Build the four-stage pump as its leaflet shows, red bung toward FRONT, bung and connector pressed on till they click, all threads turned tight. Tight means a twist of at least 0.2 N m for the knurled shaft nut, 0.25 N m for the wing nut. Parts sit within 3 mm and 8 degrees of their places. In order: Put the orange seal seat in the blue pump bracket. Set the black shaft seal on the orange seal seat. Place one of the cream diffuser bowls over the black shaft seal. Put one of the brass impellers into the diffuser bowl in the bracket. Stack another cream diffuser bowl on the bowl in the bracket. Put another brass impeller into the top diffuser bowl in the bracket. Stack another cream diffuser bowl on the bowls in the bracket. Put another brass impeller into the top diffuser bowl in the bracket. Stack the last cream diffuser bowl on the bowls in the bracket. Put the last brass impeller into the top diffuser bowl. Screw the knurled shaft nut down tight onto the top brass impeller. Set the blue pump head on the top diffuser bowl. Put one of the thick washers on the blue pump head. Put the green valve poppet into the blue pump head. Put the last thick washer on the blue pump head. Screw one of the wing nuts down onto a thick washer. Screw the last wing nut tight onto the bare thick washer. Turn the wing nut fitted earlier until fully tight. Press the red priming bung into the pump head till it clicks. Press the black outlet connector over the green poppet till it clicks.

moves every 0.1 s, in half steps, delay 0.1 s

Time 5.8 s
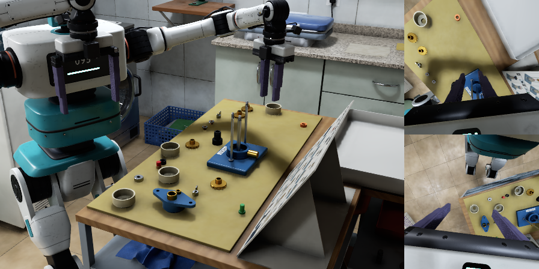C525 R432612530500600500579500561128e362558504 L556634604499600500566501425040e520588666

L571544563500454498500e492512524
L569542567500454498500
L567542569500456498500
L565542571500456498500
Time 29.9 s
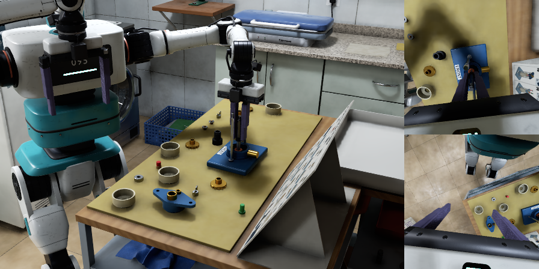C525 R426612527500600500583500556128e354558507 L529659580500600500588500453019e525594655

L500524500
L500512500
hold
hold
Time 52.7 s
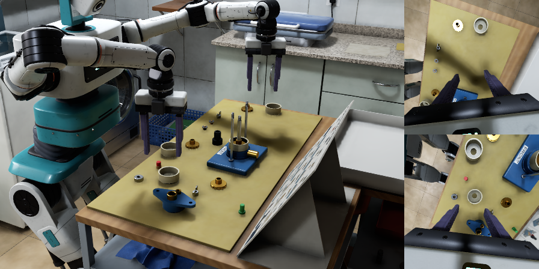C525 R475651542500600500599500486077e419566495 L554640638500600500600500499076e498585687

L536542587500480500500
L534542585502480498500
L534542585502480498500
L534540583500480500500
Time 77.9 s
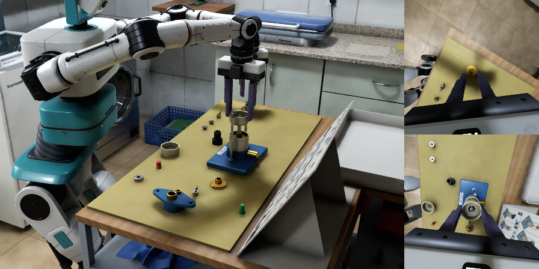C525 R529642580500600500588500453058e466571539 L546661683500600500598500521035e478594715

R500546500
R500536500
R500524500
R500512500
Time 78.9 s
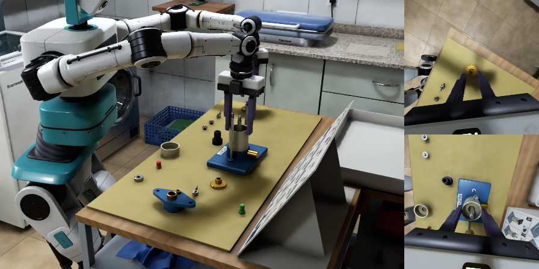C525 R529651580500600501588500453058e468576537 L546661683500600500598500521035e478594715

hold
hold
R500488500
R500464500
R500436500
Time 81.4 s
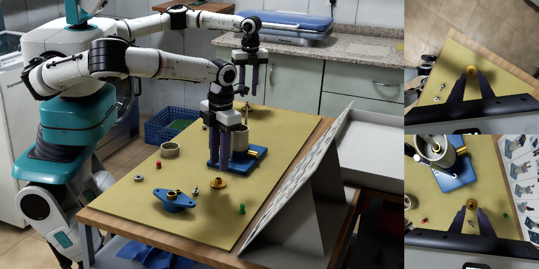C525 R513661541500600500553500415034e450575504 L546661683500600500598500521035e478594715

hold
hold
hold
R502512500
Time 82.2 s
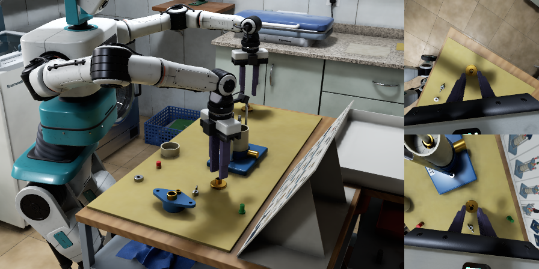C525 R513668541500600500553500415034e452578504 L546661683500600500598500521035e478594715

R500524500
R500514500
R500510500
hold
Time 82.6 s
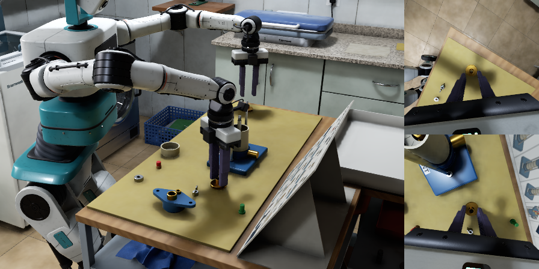C525 R513673541500600500553500415034e453581504 L546661683500600500598500521035e478594715

hold
R500498500500500500466
hold
hold
hold
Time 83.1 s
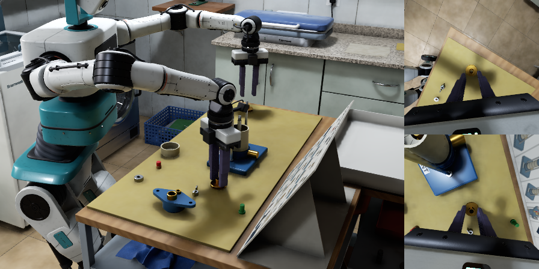C525 R513673541500600500553500415033e453581504 L546661683500600500598500521035e478594715

hold
hold
R500496500
R502478504
R504454508
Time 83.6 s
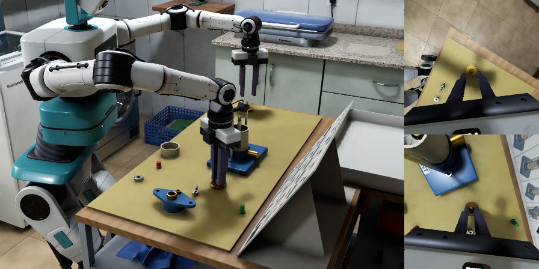C525 R513673541500600500553500415017e453581504 L546661683500600500598500521035e478594715

R506430512500492500500
R508412520500484500500
R509406526500482500500
R513406530500482500500e503460530
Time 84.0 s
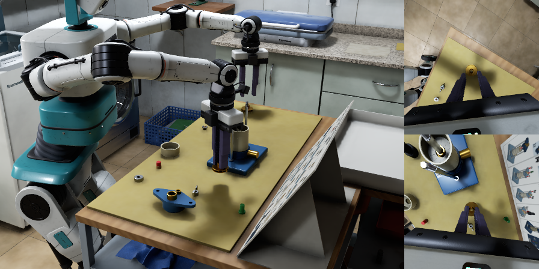C525 R514658544500600500558500419017e452575505 L546661683500600500598500521035e478594715

R513406532500480500500
R513406534498480500500
R517410540498482500500
R521418548500482502500
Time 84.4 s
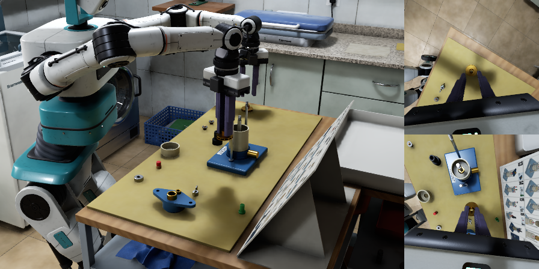C525 R517640550500600500568500427017e453567513 L546661683500600500598500521035e478594715

R529440565500480500500
R532466579500480500500
R534490585500480500500
R534504581500482498500
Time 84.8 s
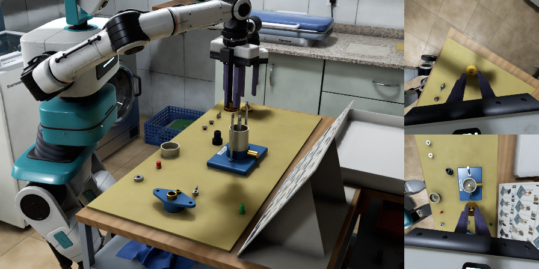C525 R523623565499600500580501439017e459564528 L546661683500600500598500521035e478594715

R527510561500482498500
R517510540500482498500
R510506518500488498500
hold
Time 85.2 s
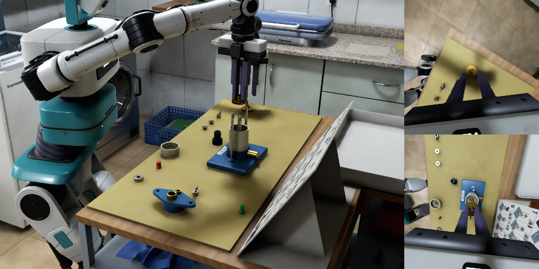C525 R529625579499600500587500451017e465568542 L546661683500600500598500521035e478594715

R500500500
hold
R500504500
R500518500
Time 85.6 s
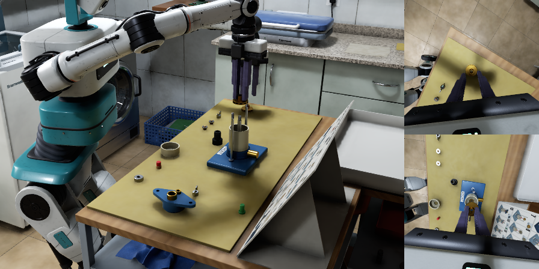C525 R529625580500600500588500453017e465568542 L546661683500600500598500521035e478594715

R498536500e500506488
R498544498e502508486
R500544498e504512486
R500538500e504514490
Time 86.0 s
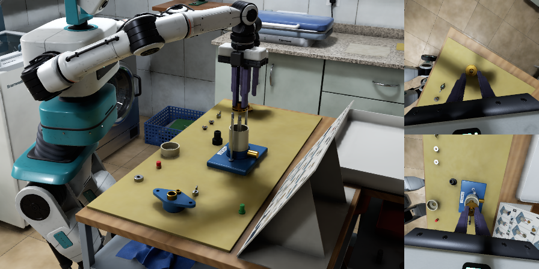C525 R529632580500600499588500453017e466570540 L546661683500600500598500521035e478594715

R500534500e504512494
R500534500
R500536500
R500540500
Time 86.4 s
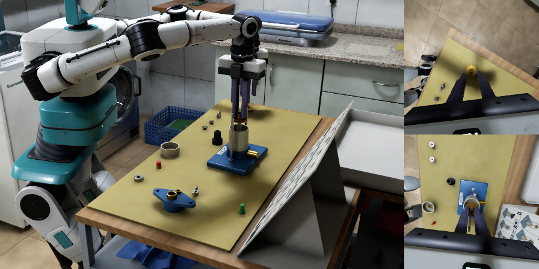C525 R529640580500600500588500453017e467573539 L546661683500600500598500521035e478594715

R500540500
R500532500
R500522500
R498510500
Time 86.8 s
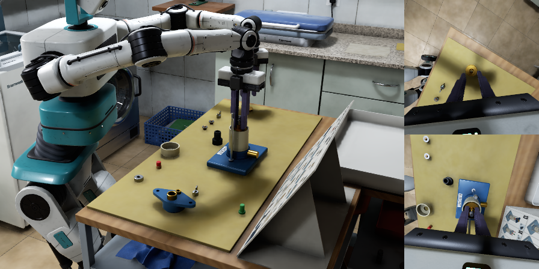C525 R529649580500600500588500453017e468576537 L546661683500600500598500521035e478594715

hold
R500500500
hold
R500500500500500500510
R500500500500500500506
hold
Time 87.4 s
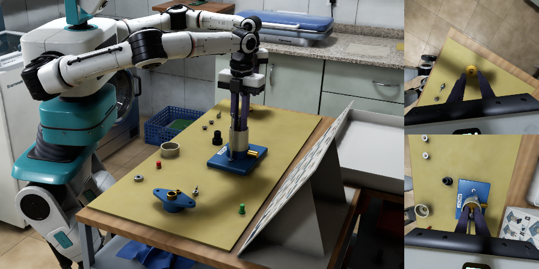C525 R529650580500600500588500453017e468577537 L546661683500600500598500521035e478594715

hold
hold
hold
R500496500
R500476500
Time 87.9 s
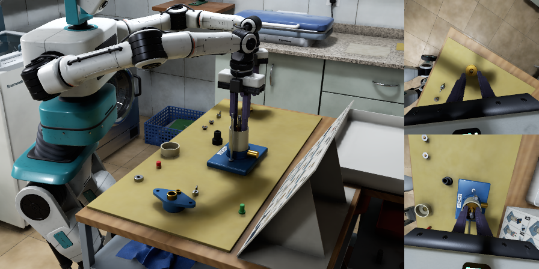C525 R529650580500600500588500453023e468577537 L546661683500600500598500521035e478594715

R500450500
R500422500
R498406502
R494412502
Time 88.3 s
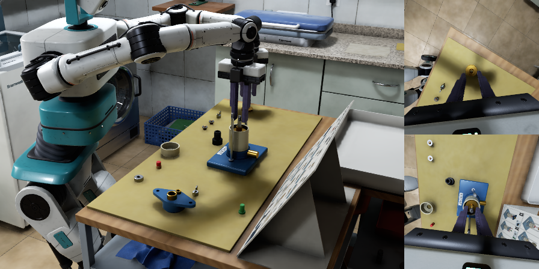C525 R529640580500600500588500453023e467573538 L546661683500600500598500521035e478594715

R486428502500498500540
R462454505500490500540
R436480511500484502540e471464461
R416496514500482502540
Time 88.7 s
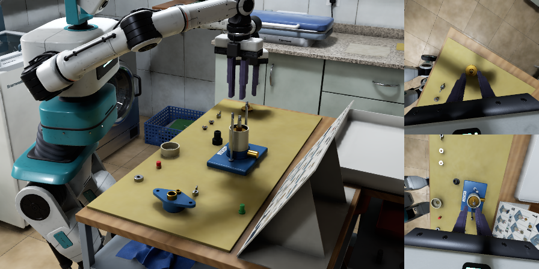C525 R525624581500600500590500456023e463566538 L546661683500600500598500521035e478594715

R404506518500482500532
R410528516500482500500
R422550512500480502500
R430568513502480504500
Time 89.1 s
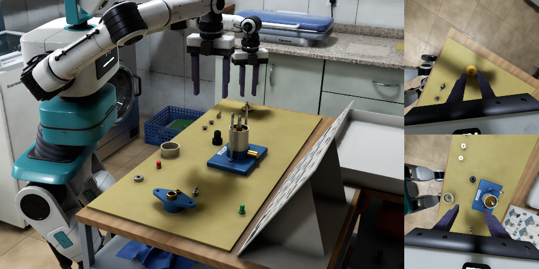C525 R508624584501600499595499468076e456560527 L546661683500600500598500521035e478594715

R432580515502482502500
R432584513500482502500e500516482
R432580513500480502500e504514490
R436578513502482502500e508518492
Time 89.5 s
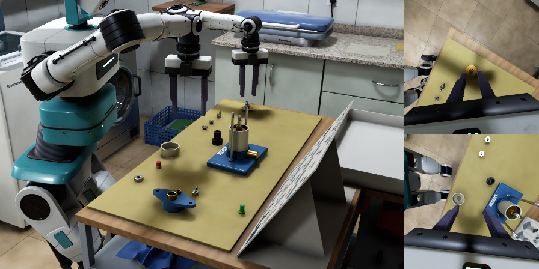C525 R490643587500600500599499484076e456563522 L546661683500600500598500521035e478594715

R442574511502482502500
R460560507500480500500
R476542504500482500500
R490522502
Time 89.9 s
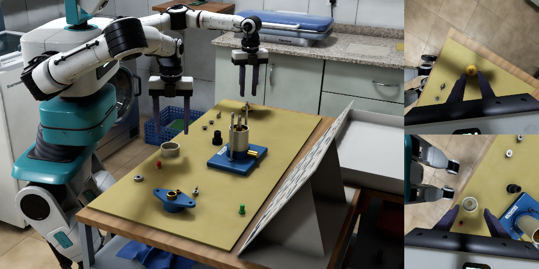C525 R478657589500600500600500497076e458567521 L546661683500600500598500521035e478594715

hold
R500500500
R500500500500498500500
hold
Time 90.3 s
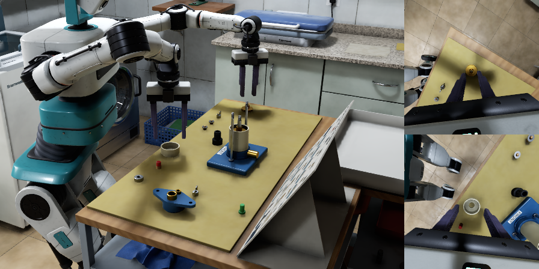C525 R476662590500600500600500503076e459568521 L546661683500600500598500521035e478594715

hold
R500512500
R500526500
R500534500
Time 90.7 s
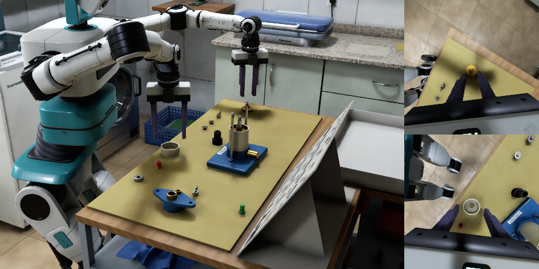C525 R476662590500600500600500504076e459569521 L546661683500600500598500521035e478594715

R500536500
R500530500
R500522500
R500514500
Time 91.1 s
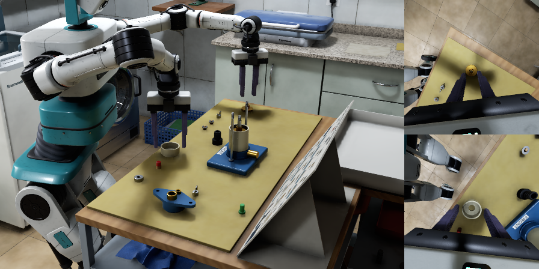C525 R476669590500600500600500504076e461573523 L546661683500600500598500521035e478594715

R500508500
R500504500
hold
hold
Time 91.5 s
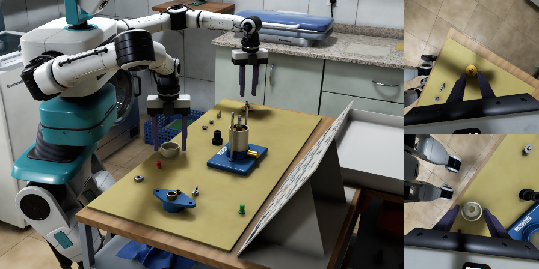C525 R476672590500600500600500504076e462574523 L546661683500600500598500521035e478594715

R500500500500500500460
R500500500500500500460
R500500500500500500460
R500500500500500500460
R500500500500500500490
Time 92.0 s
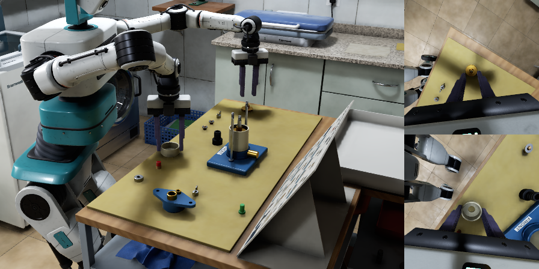C525 R476672590500600500600500504059e462574523 L546661683500600500598500521035e478594715

R500500500500500500490
R504488498500502500490
R512468498
R526448497500506500500e486476494
R540430493500512500500e482470494
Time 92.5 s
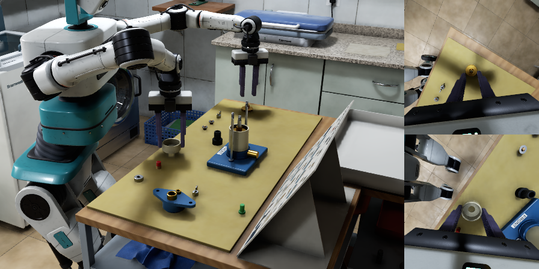C525 R478667589500600500600500502059e461573522 L546661683500600500598500521035e478594715

R552424491500516500500e484474496
R562424489500518500500
R568426487500520500500
R568428487498520500500
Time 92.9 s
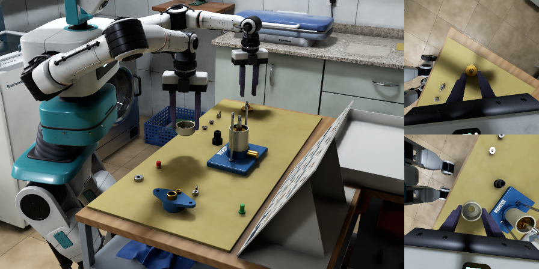C525 R489653587500600500600500491059e458567521 L546661683500600500598500521035e478594715

R568428487498518500500
R568428489500518498500
R572430487500520498500
R574434485498520500500
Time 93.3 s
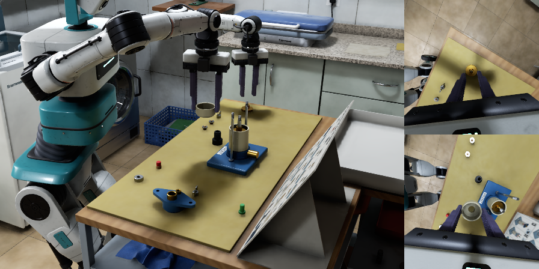C525 R506634584499600500597501475059e458564525 L546661683500600500598500521035e478594715

R578448488498518498500
R582466488500518498500
R574484485500518498500
R556498489498520498500
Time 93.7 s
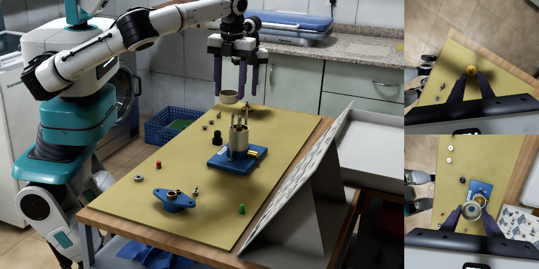C525 R523624581499600501592501461059e462565536 L546661683500600500598500521035e478594715

R534504495498516498500
R514502496
hold
hold
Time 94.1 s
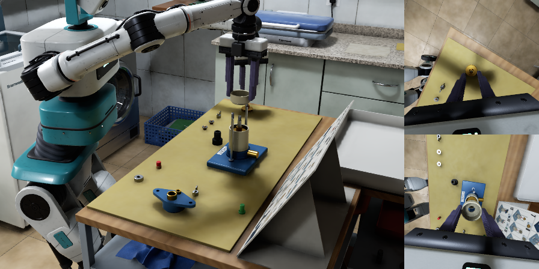C525 R529624580499600500588501453059e465568543 L546661683500600500598500521035e478594715

hold
R500522500 L500514500
R500544500e500506486 L500530498
R500550500 L500540498
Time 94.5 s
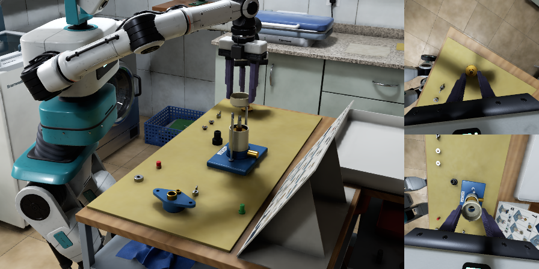C525 R529628580500600500588500453059e466569542 L546663683500600500598500521035e478595715

R500544500 L500542500
R500540500 L498536500
R500538498 L498526500
R500538500 L500514500
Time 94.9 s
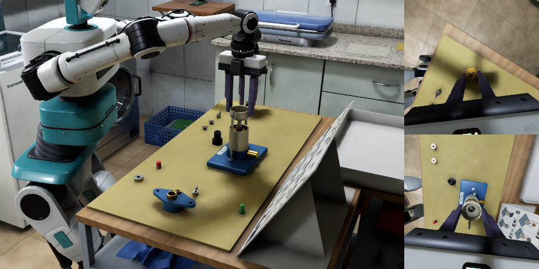C525 R529637580500600500588500453059e466571540 L545672683500600500598500521035e478598715

R500538500 L500508500500500500465
R500534500 L500504500
R502524500
R500512500
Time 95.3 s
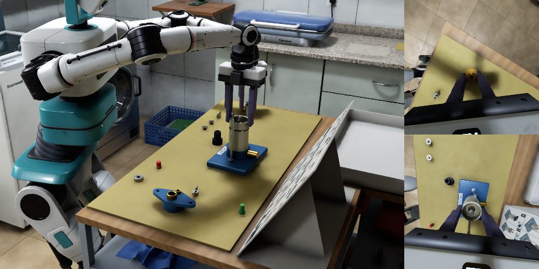C525 R530645580500600500588500453059e467574538 L545673683500600500598500521034e478599715

hold
L500500500
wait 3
R500500500500500500510
R500500500500500500508
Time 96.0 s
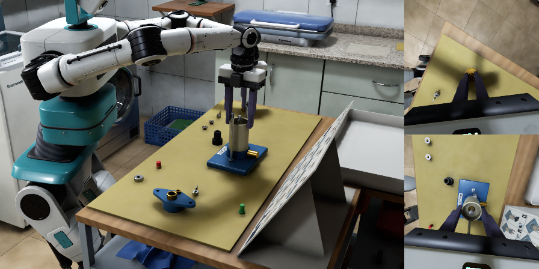C525 R529646580500600500588500453059e468575538 L545673683500600500598500521017e478599715

hold
hold
R500488500 L500488494
R500464500 L498470484500502500500
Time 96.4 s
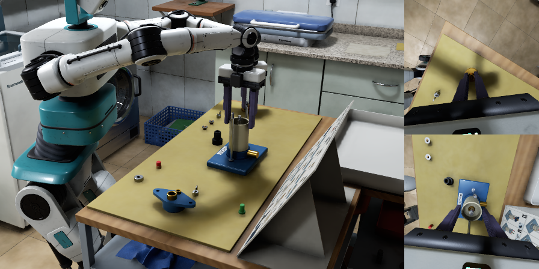C525 R529646580500600500588500453067e468575538 L545673683500600500598500521017e478599715

R500440500 L495450466500508500500
R500420500 L491438444500512500500
R492422498500492500500 L487438428500514500500
R478440494500476500500 L486442418500514500500
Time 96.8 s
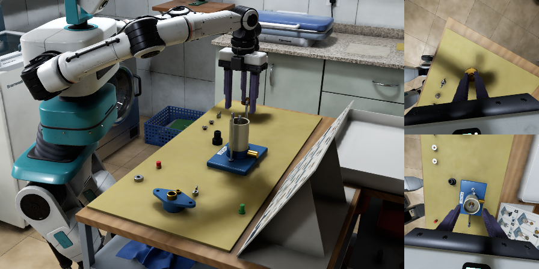C525 R529632580500600500589500454067e466571540 L544662673500600500599500514017e479595713

R454466485500462500475 L486446414500514500500
R428486479500448500500 L488446412500516500500
R412502474500442500500e458478417 L488446412500516500500
R406516474500440502500 L486448414500514500500
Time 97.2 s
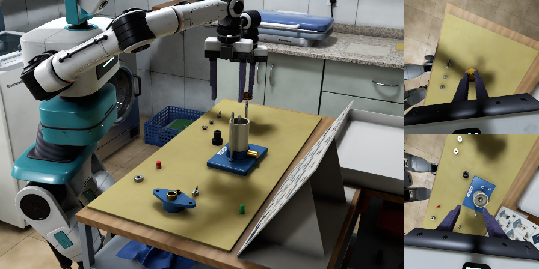C525 R517625576501600500599499485061e461565531 L541649654500600500600500502017e483590704

R408534474500440504500 L486448414498514500500
R416552476500440502500 L486448412498516500500
R420566478500440502500 L486446412500516500500e509466428
R420570478500440504500 L488446412500514500500e505468424
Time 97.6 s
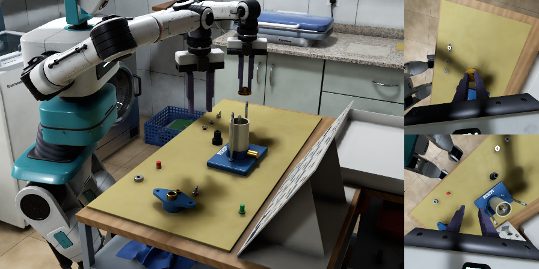C525 R500632571501600499597499526042e452565513 L538639637500600500600500492017e487584691

R420568476500440502500 L488450416500514500500e501472424
R420566478500440502500 L488456418500514500500
R424566479500440502500e475532458 L489466428500514498500
R428564479500440502500e475532462 L491480446500516498500
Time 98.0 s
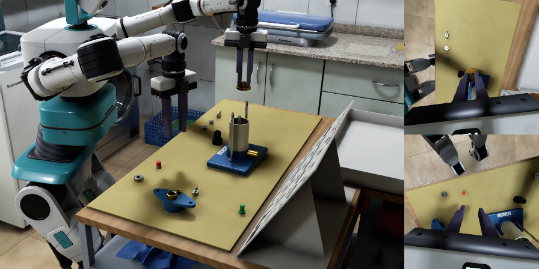C525 R480649566501600500570500571042e446573501 L535627616500600500598500480017e487577673

R442556485500440502500e483532472 L495490468498512500500
R464544491500440502500e492526482
R482528496500454502500
R492512498
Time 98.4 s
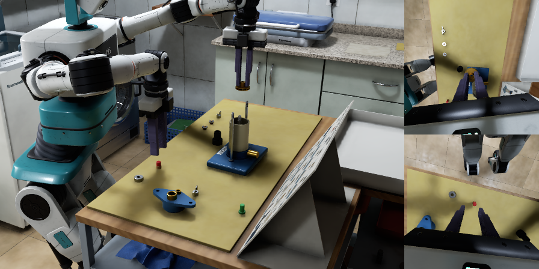C525 R469661563500600500532500595042e442580494 L534625610500600500596500473017e486576665

R498502500500496500500
hold
hold
B500500495
B500500481
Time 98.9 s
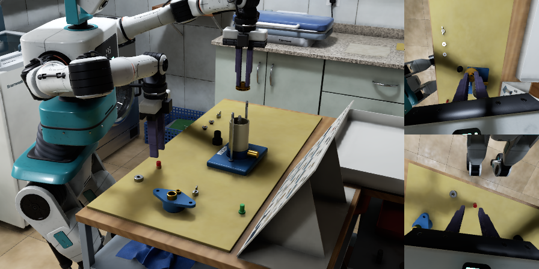C525 R469661563500600500527500596042e442581494 L534625610500600500596500473017e487576666

R500500498 L500500496 B500500463
L498500494502502500500 B500500450
R498502496 B500500446
B500500450
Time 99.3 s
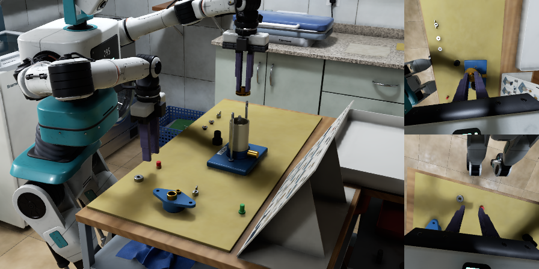C525 R465661557500600500535500594042e430581489 L533625598500600499594500465017e491576655

B500500462
R500498502 B500500481
L502500502
R502500502 L502500504498498500500
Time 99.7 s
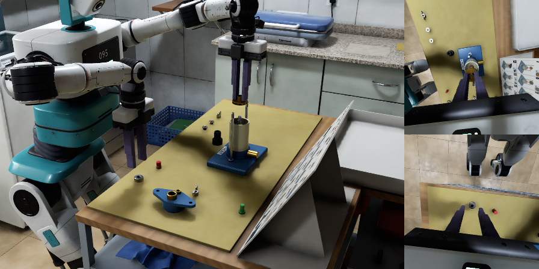C525 R456661547500600500547499588042e414581486 L529625579500600501588500452017e495576643

hold
hold
R500500500
hold
